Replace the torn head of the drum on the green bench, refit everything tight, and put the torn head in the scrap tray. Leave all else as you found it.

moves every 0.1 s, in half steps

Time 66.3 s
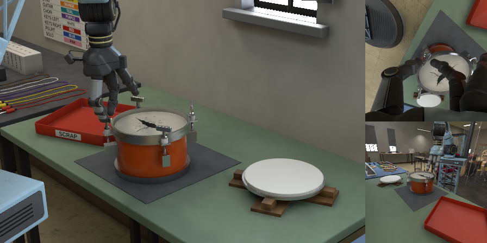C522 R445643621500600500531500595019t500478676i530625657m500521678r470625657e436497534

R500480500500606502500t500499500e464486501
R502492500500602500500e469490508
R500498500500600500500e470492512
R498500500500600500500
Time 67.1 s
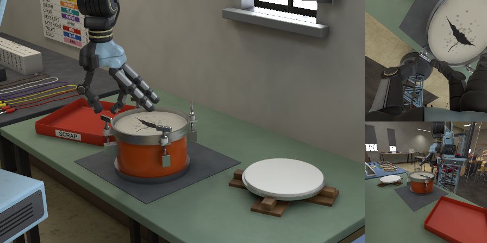C522 R445640621500600500598500483020t500478676i530625657m500521678r470625657e423493538

R500500500500596500500e479498508
R498500500500598500500
R502500500500598500500
R500500500500598500500
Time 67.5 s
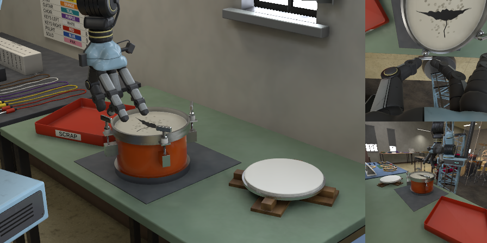C522 R445640621499600500559501419020t500478676i530625657m500521678r470625657e418493539

R500500500500598500500
R500502500500586500500
R500506500500562500500
R500510500498542498500
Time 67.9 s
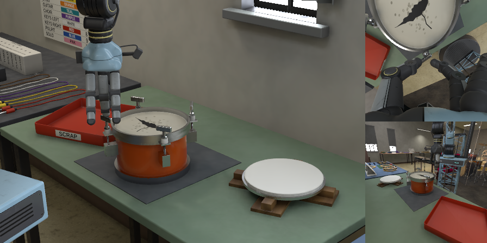C522 R445640621500600501509501400020t500478676i530625657m500521678r470625657e414493541

R500512500498534500500e500504510
R500512500500534500500e501504508
R500514500500534500500
R500514500500532500500e483504515
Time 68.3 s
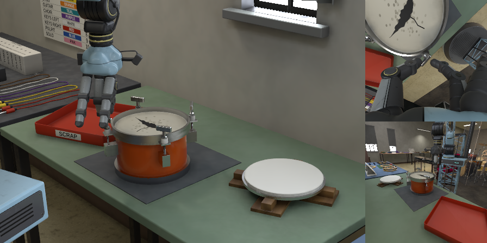C522 R445643621500600500480500402020t500478676i530625657m500521678r470625657e414494543

R498510500500522500500e480504514
hold
hold
hold
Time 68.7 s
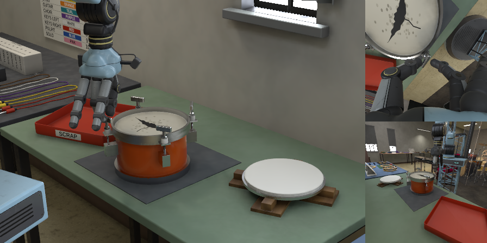C522 R445644621500600500471500404020t500478676i530625657m500521678r470625657e411494545

hold
R500510500500462500500
R502518500500422500500
R502518500500400500500
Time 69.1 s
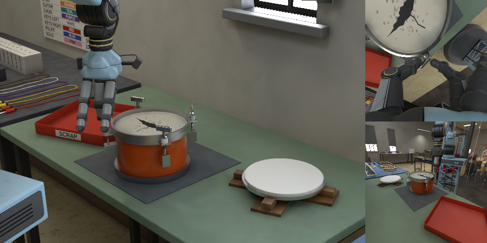C522 R445646621500600500495500400020t500478676i530625657m500521678r470625657e413495546

R500506500500400500500
R500500498500402500500
R500500500500402500500
R500500500500400500500e532502486
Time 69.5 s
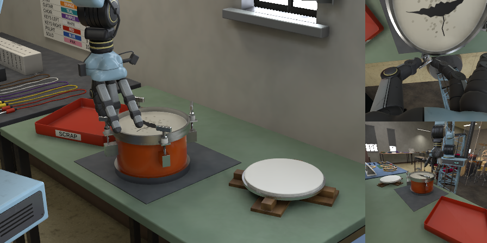C522 R445647621500600500560500420021t500477676i530625657m500521678r470625657e418495544

R500500498500400500500
R500500498500400500500
R500500498500400500500t500501500
R500500498500398500500
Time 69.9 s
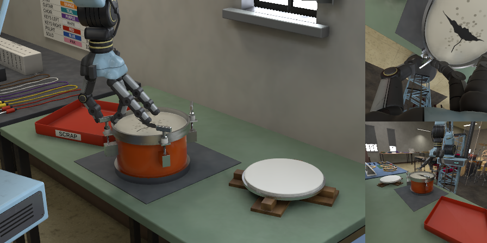C522 R445647621500600500597500477021t500476676i530625657m500521678r470625657e424496542

R501500496500398500500e538504485
R501500496500396500500t500502500
R502500498500396500500
R500502498498396500500
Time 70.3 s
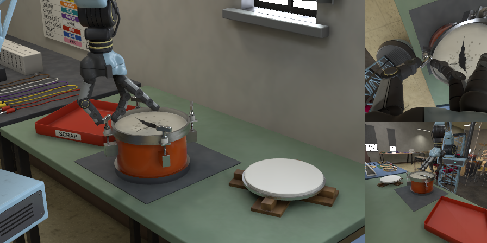C522 R445646621500600500588499547021t500477676i530625657m500521678r470625657e431496539

R500502498498396500500
R502500498498396500500e544512484
R504500499500398502500t500501499
R504500499500398502500
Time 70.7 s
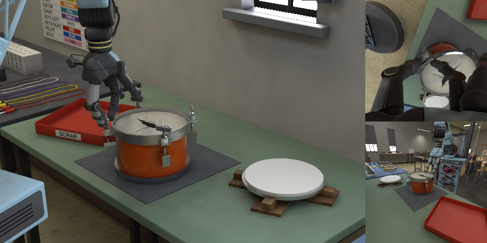C522 R445646621500600500543500590020t500477676i530625657m500521678r470625657e439499536

R502498500500416500500
R502484500500488500500
R500472500500562500500
R500466500500604500500
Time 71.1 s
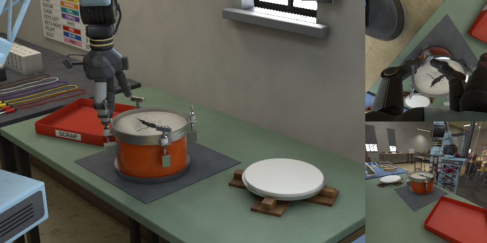C522 R445645621500600500512500599020t500477676i530625657m500521678r470625657e439498534

R498468500500610500500e451478497
R500478500500608500500t500500501e462484501
R502490500500604500500e467490506
R500500500500600500500
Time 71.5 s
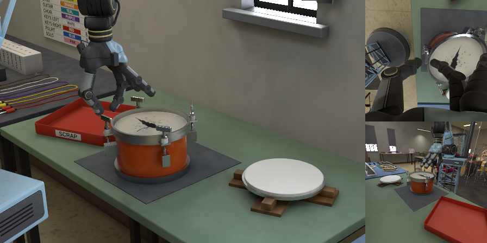C522 R445639621500600500576500565020t500478676i530625657m500521678r470625657e430494534

R498502500500598500500
R500500500500598500500
R500498500500598500500
R500500500500596500500
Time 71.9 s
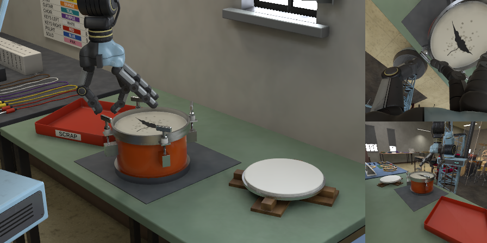C522 R445640621500600500600500493020t500477676i530625657m500521678r470625657e424494537

R500500500500596500500
R500500500500598500500e479498508
R500500500500598500500
R500500498500598500500
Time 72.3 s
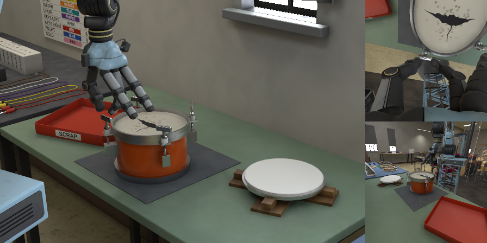C522 R445640621499600500573500432020t500478676i530625657m500521678r470625657e420493539

R498500500500596500500
R498498500500596498500
R502500500500588498500
R500506500500566500500
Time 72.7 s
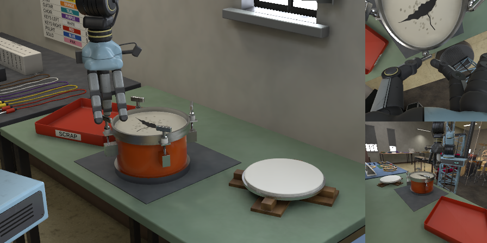C522 R445640621500600500516500401020t500478676i530625657m500521678r470625657e414493541

R500512500500544500500
R500514500500534500500e504504509
R500512500500534500500
R500512500500534500500
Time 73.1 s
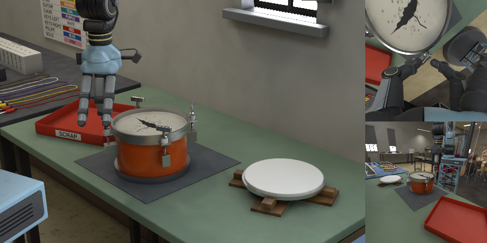C522 R445642621500600500487500401020t500478676i530625657m500521678r470625657e414493543

R500514500500532500500e483504517
R500518500500496500500e487506517
R500522500500446500500e506508513
R502518500500410500500e525506504
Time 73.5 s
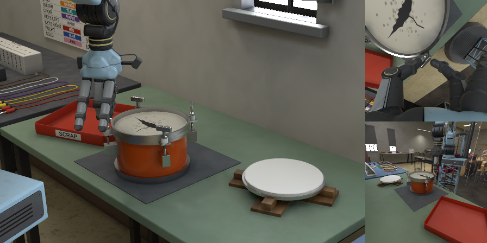C522 R445645621500600500482500402020t500478676i530625657m500521678r470625657e413495546

R502508500500400500500e530502495
R500500498500400500500t500500499e528502489
R500500498500400500500
R500500500500400500500t500500499
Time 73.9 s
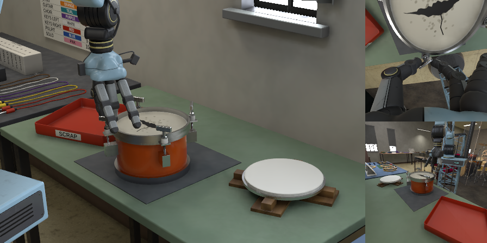C522 R445647621500600500556500417021t500477676i530625657m500521678r470625657e418495544

R500500498500400500500
R500500498500402500500
R500500498500402500500t500502499e532502486
R500500498500402500500
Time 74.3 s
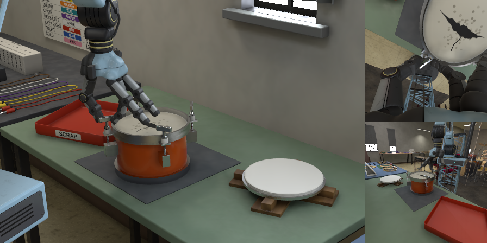C522 R445647621500600500596500471021t500476676i530625657m500521678r470625657e424495542

R500500498500400500500
R500500498500398500500
R502500498500396500500t500502500
R502500498498396500500e540508485
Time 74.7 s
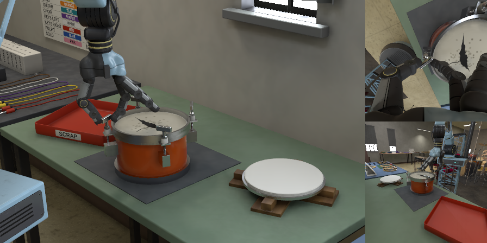C522 R445647621500600500591500541021t500477675i530625657m500521678r470625657e430496540

R502500498498396500500
R502500498500398500500
R502500498500398502500
R502500498500396500500e546514483
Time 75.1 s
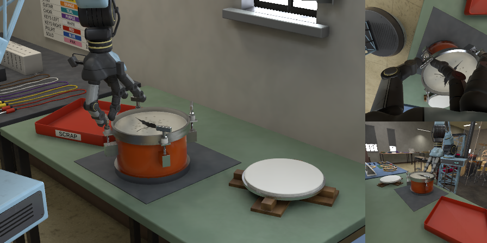C522 R445646621500600500550500587020t500477676i530625657m500521678r470625657e437498536

R504500499498398500500
R502490500500456500500
R502478500500538500500
R500468500500594500500
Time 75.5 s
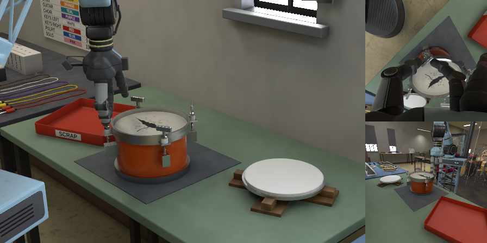C522 R445645621500600500513500599020t500477676i530625657m500521678r470625657e440499534

R498464500500608500500
R500474500500608500500t500499500
R500486500500604500500e464488505
R500496502500602500500e473494509
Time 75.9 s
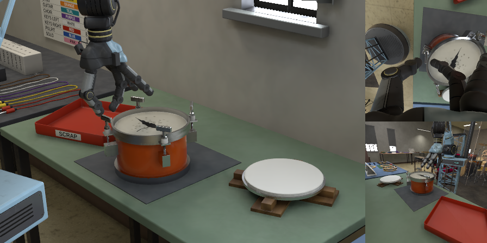C522 R445640621500600500571500570020t500478676i530625657m500521678r470625657e430495534

R500500500500600500500
R498500500500598500500
R498500500500598500500
R500500500500598500500
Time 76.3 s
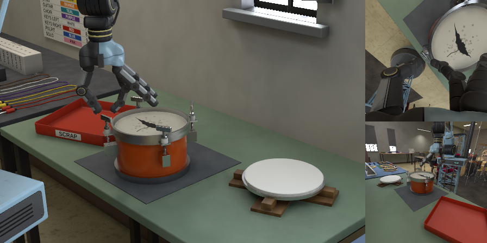C522 R445639621500600500600500508020t500477676i530625657m500521678r470625657e425494537

R500500500500596500500
R500500500500596500500
R500500500500598500500e481496508
R500500500500598498500
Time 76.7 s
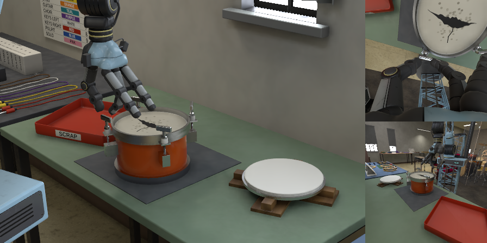C522 R445640621499600500578500437020t500477676i530625657m500521678r470625657e420493539

R500500500500598498500
R500500500500596500500
R500500500500594500500
R500504498500574500500
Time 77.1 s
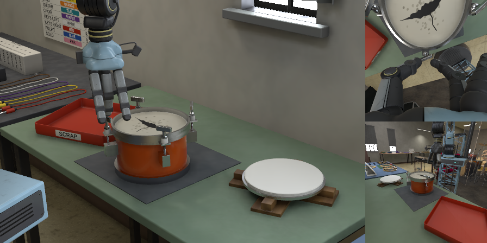C522 R445640621500600500521500402020t500477676i530625657m500521678r470625657e415493541

R500508500500552500500
R500512500500538500500
R502512500500534500500
R500514500500532500500e499504508
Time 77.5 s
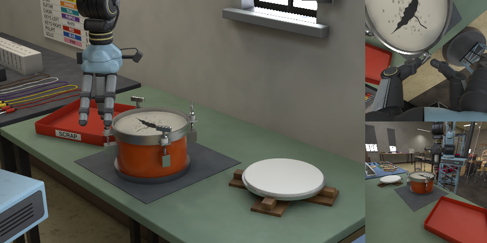C522 R445642621499600500489500401020t500477676i530625657m500521678r470625657e413493543

R500514500500532500500e494504511
R500512500500528500500e482504513
R498506500500516500500
hold
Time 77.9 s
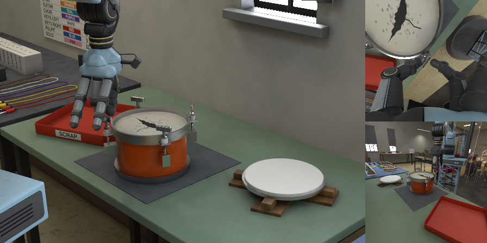C522 R445644621499600500471500404020t500477676i530625657m500521678r470625657e411494545

hold
hold
R500510500500462498500
R500518500500422498500
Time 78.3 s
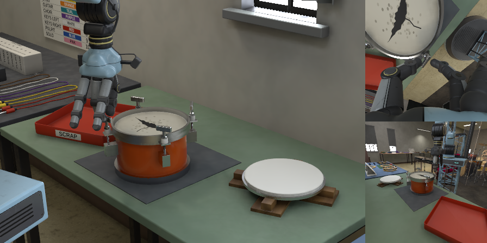C522 R445644621500600500478500402020t500477676i530625657m500521678r470625657e412494545

R502518500500400500500
R500506500500400500500
R500500498500402500500
R500500500500402500500t500501500e532500488
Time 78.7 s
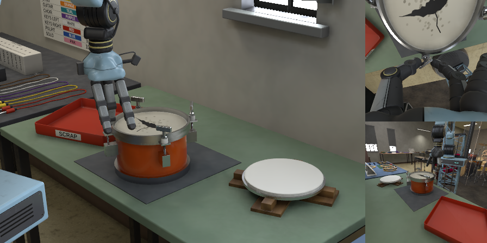C522 R445646621500600500545500411021t500476676i530625657m500521678r470625657e417495545

R500500500500400500500
R500500498500400500500
R500500498500402500500t500502500
R500500498498402500500
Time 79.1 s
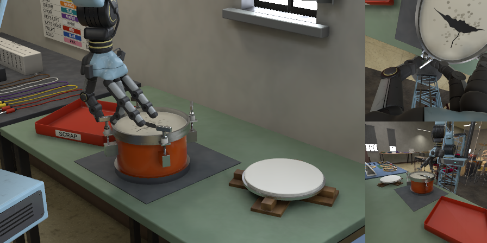C522 R445646621500600500588500453021t500476676i530625657m500521678r470625657e423495542

R502500498498400500500
R502500498500400500500t500502499e538506485
R502500498500398502500t500502499
R502500498500398502500
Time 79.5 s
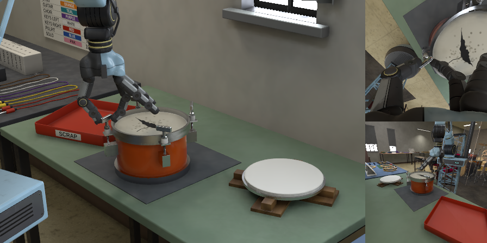C522 R445646621500600500596500529020t500477676i530625657m500521678r470625657e429496540

R502500498500396500500
R500500498500396500500
R502500498500396500500
R504500499498398500500e544514486
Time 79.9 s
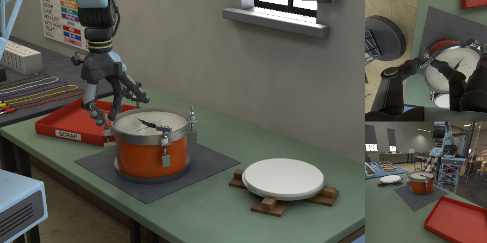C522 R445646621500600500553500585020t500477676i530625657m500521678r470625657e436498537

R502500500498398500500
R502498500500410500500
R502486500500480500500
R502474500500556500500
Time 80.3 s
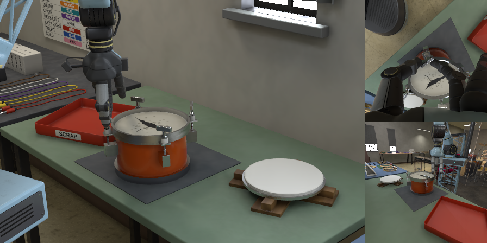C522 R445646621500600500503500600020t500478676i530625657m500521678r470625657e441499534

R500466500500602500500e452476495
R500468500500610500500t500500501
R502478500500608500500t500499500
R498490500500604500500
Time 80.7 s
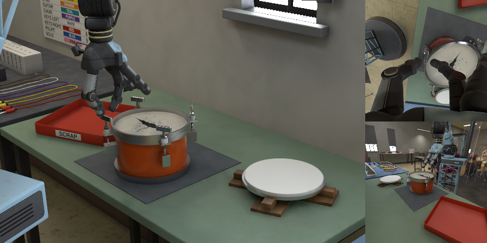C522 R445640621500600500569500573019t500478676i530625657m500521678r470625657e432495534

R498498500500600500500
R500500500500598500500
R500500500500598500500
R500500500500598500500e477496506
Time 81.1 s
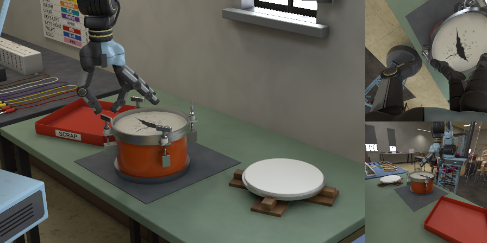C522 R445639621500600500598500520020t500477676i530625657m500521678r470625657e425494536

R500500500500598500500
R502500500500596500500
R500500500500596498500
R498500500500598498500
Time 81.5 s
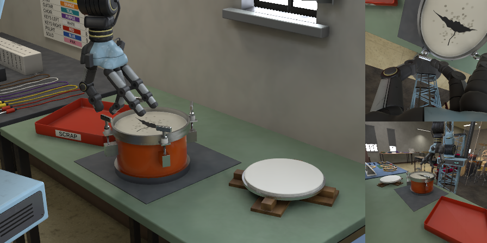C522 R445639621500600500585500447020t500477676i530625657m500521678r470625657e420493538

R500500500500598500500
R500498500500598500500e483498505
R500498500500596500500
R500500500500590500500
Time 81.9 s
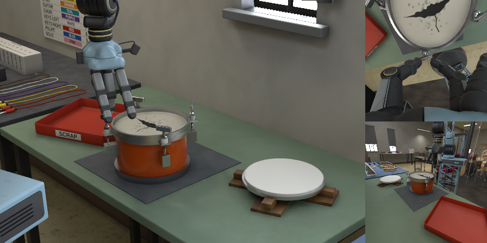C522 R445639621500600500532500405020t500477676i530625657m500521678r470625657e416493540

R500506500500568500500
R500512500500546500500
R502514500500534500500
R500512500500534500500
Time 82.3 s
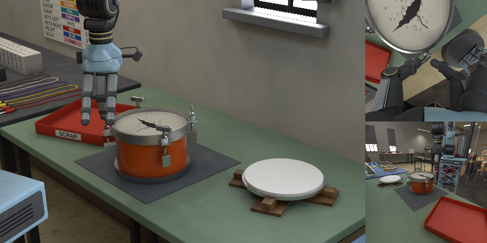C522 R445641621499600500494500400020t500477676i530625657m500521678r470625657e414493542

R500512500500534498500
R500512500500532498500e484504515
R500516500500500500500e491504516
R500522500500450500500
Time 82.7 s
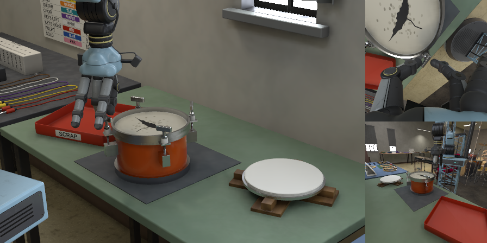C522 R445644621500600500477500403020t500477676i530625657m500521678r470625657e412494545

R500520498500412500500
R500512500500400500500
R500500500500398500500
R500500500500398500500
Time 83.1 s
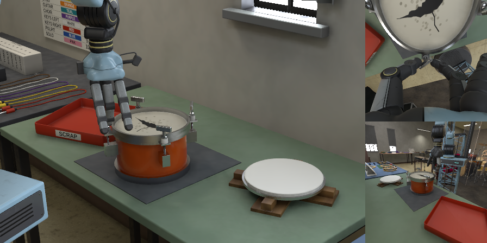C522 R445646621500600500531500405021t500477676i530625657m500521678r470625657e417495545

R500500498500398500500
R500500498500398500500e534502486
R500500498500400500500
R500500498500400500500t500501500
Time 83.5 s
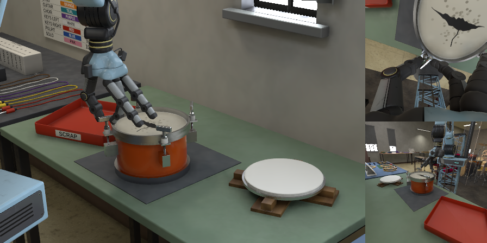C522 R445646621500600500590500456021t500476676i530625657m500521678r470625657e423495542

R500500500500398500500
R500500500500398500500
R502500500500400500500
R500500500500400500500e538508485
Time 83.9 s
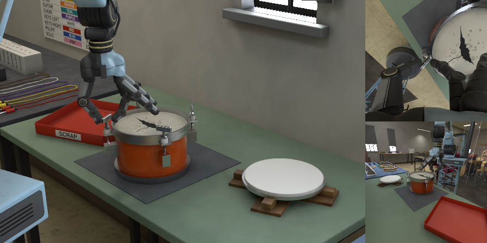C522 R445646621500600500599500517020t500477676i530625657m500521678r470625657e428496540

R500500500498400500500
R502500500498398500500
R500500498500398502500
R498496500500422502500
